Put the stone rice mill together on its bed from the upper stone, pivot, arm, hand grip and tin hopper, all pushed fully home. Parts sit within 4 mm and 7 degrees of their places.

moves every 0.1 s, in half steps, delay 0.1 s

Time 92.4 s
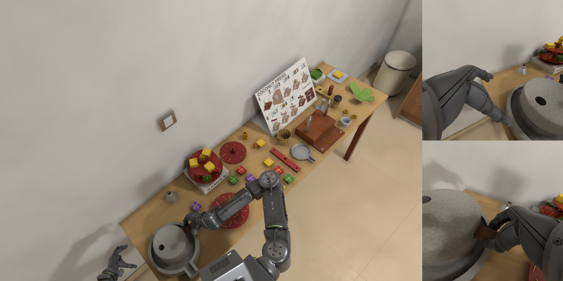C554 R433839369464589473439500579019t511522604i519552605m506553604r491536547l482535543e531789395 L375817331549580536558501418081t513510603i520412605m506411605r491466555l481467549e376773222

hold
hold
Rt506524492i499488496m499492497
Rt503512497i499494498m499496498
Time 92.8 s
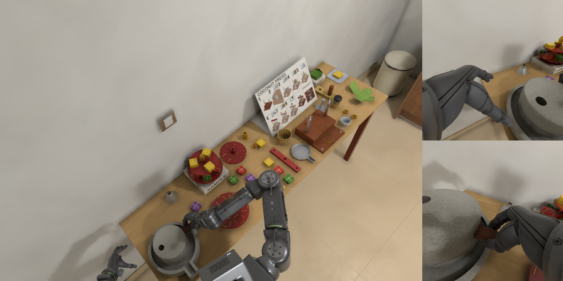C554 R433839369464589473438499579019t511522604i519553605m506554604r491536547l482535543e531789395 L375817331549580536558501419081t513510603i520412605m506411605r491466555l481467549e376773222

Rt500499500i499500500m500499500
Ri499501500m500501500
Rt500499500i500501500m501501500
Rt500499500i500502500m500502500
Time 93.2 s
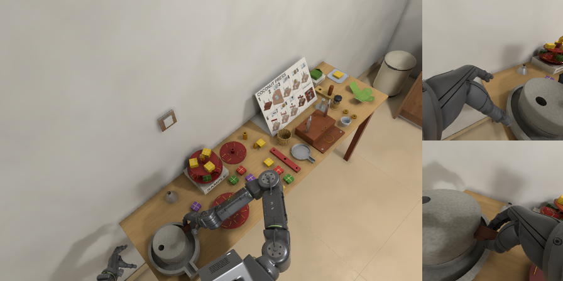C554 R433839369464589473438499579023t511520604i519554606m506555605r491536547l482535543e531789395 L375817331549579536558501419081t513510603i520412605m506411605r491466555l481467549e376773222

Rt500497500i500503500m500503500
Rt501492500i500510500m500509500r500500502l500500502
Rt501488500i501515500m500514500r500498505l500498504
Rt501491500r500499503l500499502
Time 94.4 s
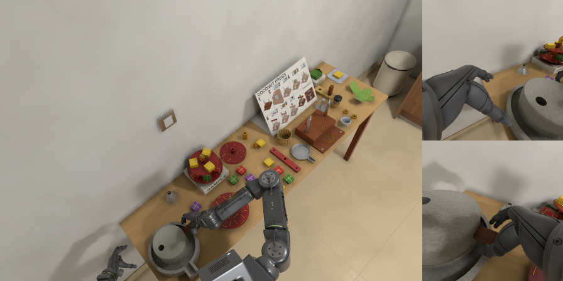C554 R433838369464589473438499579051t512507604i520571606m505570605r491534555l482533550e532788395 L375817331549579536558501418081t513510603i520412605m506411605r491466555l481467549e376773222

R510450508
R505440516
R496436528
R480446548498504499500e498464504
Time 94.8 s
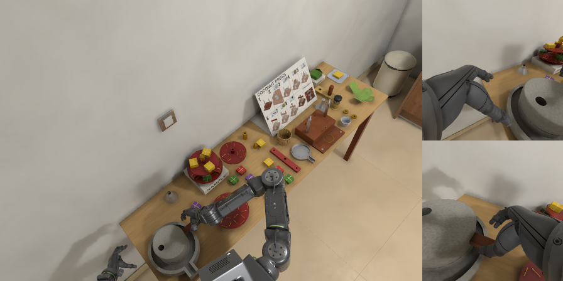C554 R434828372464589473439499579051t512507604i520571606m505570605r491534555l482533550e534783395 L375817331549579536558501418081t513510603i520412605m506411605r491466555l481467549e376773222

R463458571497506501500e485468503
R450474591499508502500
R442484605499510502500
R439492610499512502500
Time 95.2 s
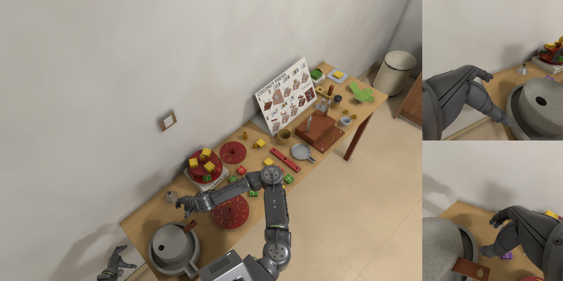C554 R425823387463589473442500581051t512507604i520571606m505570605r491534555l482533550e530779396 L375817331549580536558501419081t513510603i520412605m506411605r491466555l481467549e376773222

R437494614501512503500e447494501
R439502610501512503500
R442512605502510501500
R449536593502510501500
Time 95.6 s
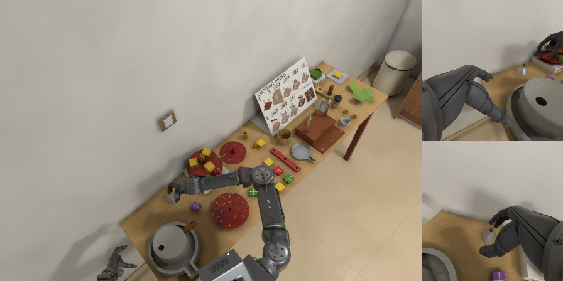C554 R414823407461588475447501585051t512507604i520571606m505570605r491534555l482533550e520779395 L375817331549580536558501419081t513510603i520412605m506411605r491466555l481467549e376773222

R457560579502508501500
R465580563501508503500
R475590550
R483580534502504501500e458540486
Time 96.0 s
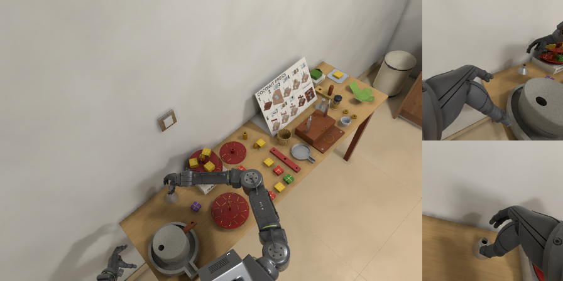C554 R406835420459588476451501587051t512507604i520571606m505570605r491534555l482533550e510786393 L375817331549580536558501419081t513510603i520412605m506411605r491466555l481467549e376773222

R490562522502504501500e466530488
R496538511e477516492
Re489508496
hold
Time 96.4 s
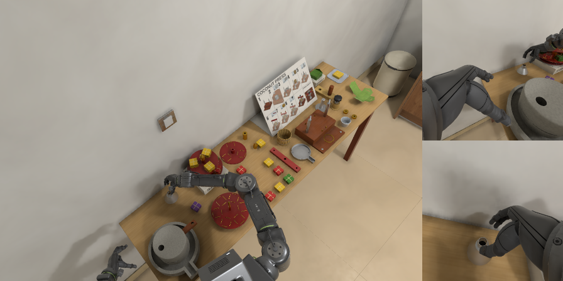C554 R405843423458588477452500588051t512507604i520571606m505570605r491534555l482533550e506789392 L375817331549579536558501419081t513510603i520412605m506411605r491466555l481467549e376773222

hold
hold
R501504498t501504500i500498500m500497500 Lt500493501i500503500m500503500l501501501
R499512497t501505500i500496500m500495500 Lt500487501i500509500m500509500
R496524495t500505500i500496500 Lt500485501i500511500m500512500
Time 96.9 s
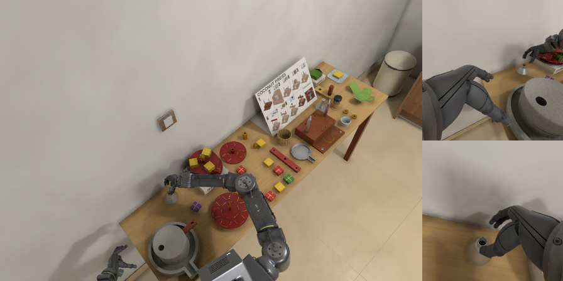C554 R405844423458588478452500588048t512509604i520570606m505569605r491534555l482533550e505790392 L375817331549579536558501419080t513506604i520415606m506413605r491466556l482467550e376773222

R495536493t500505500i500495500m500495500 Lt499488500i500508499m500512500
R494542494t500504500i500495500m500495500 Lt499495500i500509500m500512500
R495542493t500504500i500494500m500496500 Lt500494500i500504500m500505500
R496534495t500504500i500494500m500496500 Li500504500m500505500
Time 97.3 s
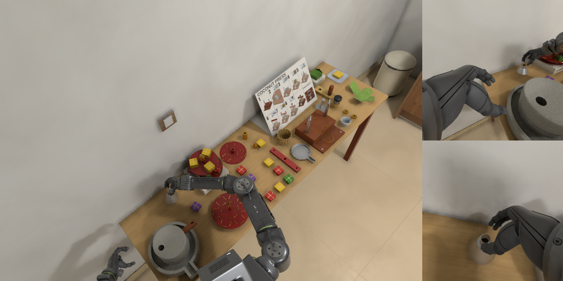C554 R403851422459588477452500588036t513515604i520564606m505562605r491534555l482533550e503794390 L375817331549580536558501419052t512493605i520428606m506428605r491466556l482467550e376773222

R498524495t500504500i500494500m500496500 Lt500499500i500499500m500501500
R499514497t500504500i500493500m500496500 L508496502504498497500t500495500i500502500m500504500r500500499l500500499
Rt500504500i500493500m500496500 L514490508506494494500t500499500m500502500r501500500
Rt500504500i500493499m500496500 L525484516512484486500t500497500m500502500r500500499
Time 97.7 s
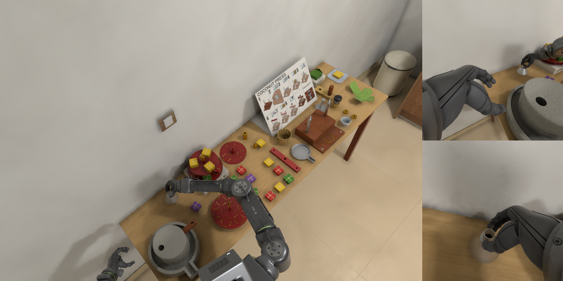C554 R402855422458588478452500588025t513519605i520555606m505557605r491534555l482533550e501796389 L376817331549579537559502419045t513488605i520430606m506432605r492466555l482467550e376773222

Rt500502500i500493499m500501500 L538476526519476478500t500501500i500502500r500500501
Rt500505499i499497499m500499499 L551468535527468472500l500500501
Rt501512497i499495498m500496498r500500498l501500498 L564462542530462466500
R504492497t501513497 L572458548535460462500
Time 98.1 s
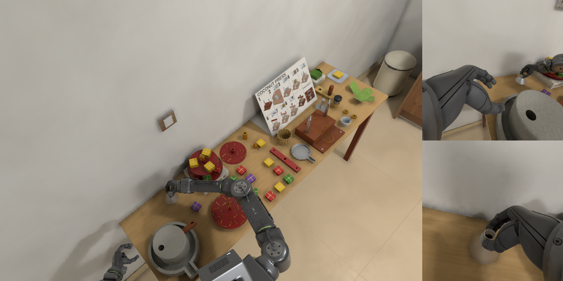C554 R402855422458588478452500588022t513520605i520552606m505556605r491534555l482533550e501796389 L382812337552566554571502430044t513488605i520432606m506433605r492466556l482468550e376774222

R504484497m500495499r500500498 L574454552538456459500
R502470496i499494498r500500498l501500498 L574452552541454459500r500500499
R502456496t501511497i498492498m500495499r500500498 L573450554542454457500
R504436493495500504500t502512497r500500498l500500498 L569452549540458460500e488574592
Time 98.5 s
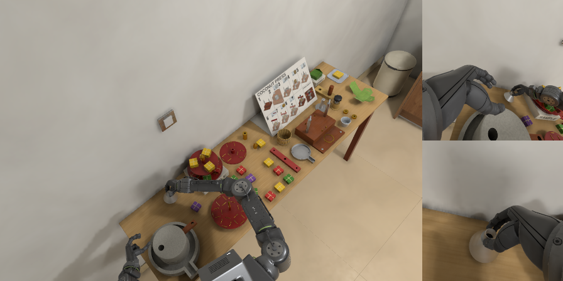C554 R402852422458588478452500588019t512523604i521552605m505555605r491534552l482533547e503794390 L395804347546540579587496451044t513489605i520432606m506433605r492466556l482467550e373783232

R507418488492500507500i498492498r500500498l500500498 L560458544535462465500e498586599
R510398482489500512500r500500498 L546470532526470473500e504574584
R511386476487500516500t502514496i499491497m500495498r500501498l500501498 L532480520518478480500e508558564
R512380470483500518500t502516495i499490497m500494498r500501498 L518490510510488490500e508534539
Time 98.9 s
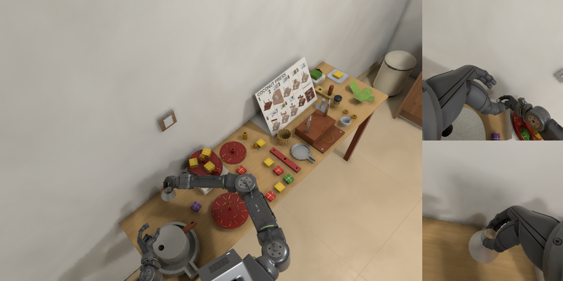C554 R403837419454585474453502588018t513522604i520552606m505554605r492534550l482533545e509787393 L405796355533514593594485469044t513489605i520432606m506433605r492466555l482468550e373796246

R511382467480500521500 Le505518516
R514396462474500527500r500501498l500501499
R516416459470500534500
R519440453461500542500e556512506
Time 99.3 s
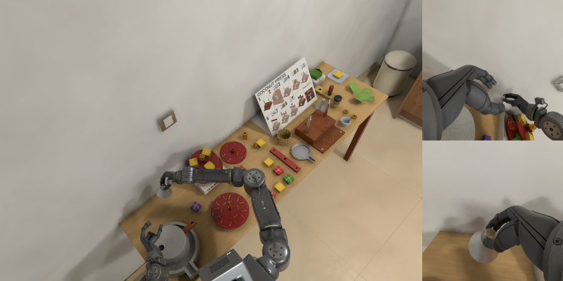C554 R405816413442573463453507588018t513523604i521552606m505554605r492535548l482534543e517783395 L406795356530510595595483472044t513489605i520432606m506433605r492466555l482468550e373798248

R520460447454500550500
R520472443450502554500
R520478438449502556500
R520480438449502556500 L501498498
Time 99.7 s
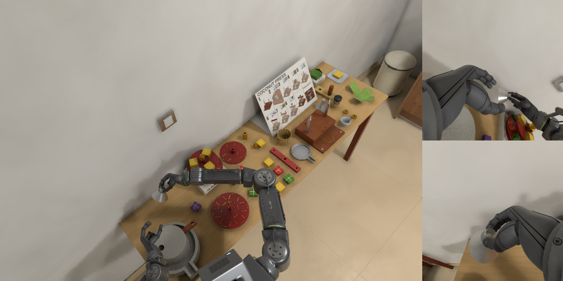C554 R407808404424540448450516585018t513523604i521552606m505554605r492535547l482535543e528790395 L406795356530510595595483472044t513489605i520432606m506433605r492466555l482468550e373798248

R518482434450500557500
R516482433450500557500
R517482432449500556500
R516484438452500554500
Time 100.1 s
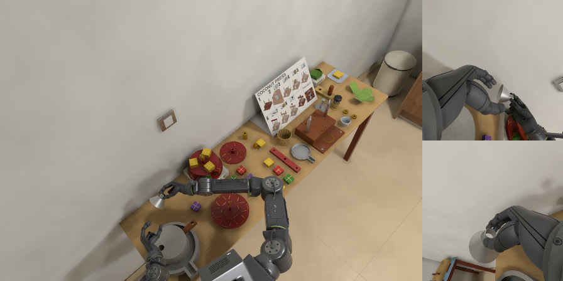C554 R410803392418495443444523579018t513523604i521552606m505554605r492535547l482535543e533809389 L406795356530511595595484472044t513489605i520432606m506433605r492466555l482468550e373798248

R515486447458502548500
R511488458466502536500
R508492473477502526500
R504496484487502516500
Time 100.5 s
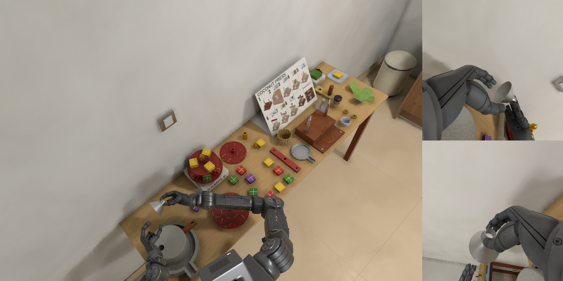C554 R412799383423461449438526574018t513523604i521552606m505554605r492535547l482535543e532828377 L406795356530510595595484472044t513489605i520432606m506433605r492466555l482468550e373798248

hold
hold
hold
L504500505t500498500i500502500m500503500
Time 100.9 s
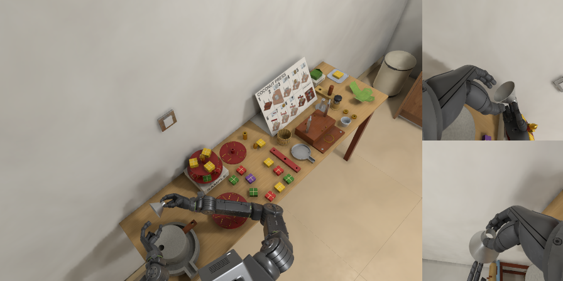C554 R413799382425455451437526573018t513523604i521552606m505554605r492535547l482535543e531831375 L406795356530510595595483472044t513489605i520432606m506433605r492466555l482468550e373798248

L508500514499498502500t500495500i500505500m500505500e504512523
L512502525498498504500i500505500m500505500e510530535
L515504535496498503500t500495500i500506500m500505500e517542548
L517504544496498503500t500496500i500506500m500505500e521544557
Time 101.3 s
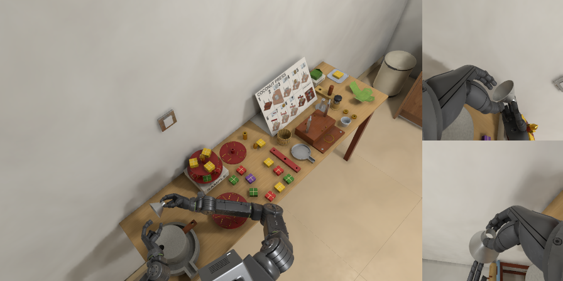C554 R413799382425455451437526573018t513523604i521552606m505554605r492535547l482535543e531830375 L407795360529512595595484473035t513485605i520437606m506438605r492466555l482467550e375803254

L518504546498498504500t500495500i500506500m500505500e523542558
L516504541t500495500i500506500m500506500e524536552
L513504530499498502500t500495500i500506500m500506500e520530538
L508502518t500495500i500506500m500506500e516524525
